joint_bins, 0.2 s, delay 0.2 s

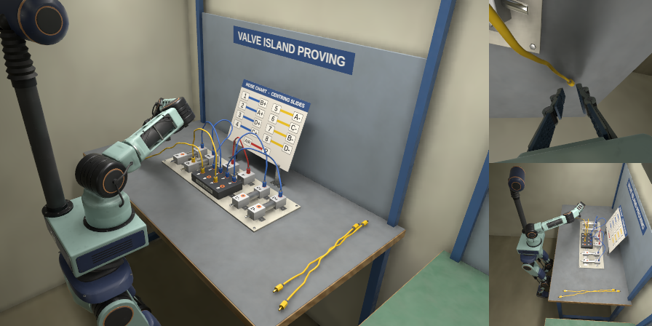R joints -16 76 62 67 142 -52 -59, 404 568 66, -26 44 -86, -86 -52 -1, 30. Torso joints 420. Base. Camera -257 -981 899, 56 67 -48, 77 -63 2

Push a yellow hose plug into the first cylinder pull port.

121 137 130 113 127 119 114 50 128 128 128 128
